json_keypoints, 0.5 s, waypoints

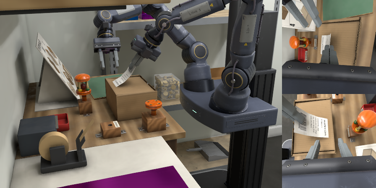R 544 -2 163, 2 62 -79, 100 1 3, 48. L 466 73 170, 50 -34 -80, -85 0 -53, 0. Base. Camera 747 1219 479, -25 -91 -34, -96 27 -3
{"right": {"points": [542.0, -76.0, 257.8, 509.9, -2.3, 162.5, 577.8, -1.7, 164.3]}, "left": {"points": [405.4, 113.2, 265.2, 457.0, 72.7, 164.2, 474.2, 72.7, 175.0]}, "base": [0.0, 0.0, 0.000]}

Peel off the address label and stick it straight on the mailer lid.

{"right": {"points": [527.8, -20.3, 227.7, 520.9, 53.5, 132.8, 541.4, 53.7, 133.7]}, "left": {"points": [393.1, 114.3, 224.0, 444.5, 73.8, 122.9, 461.8, 73.9, 133.7]}}
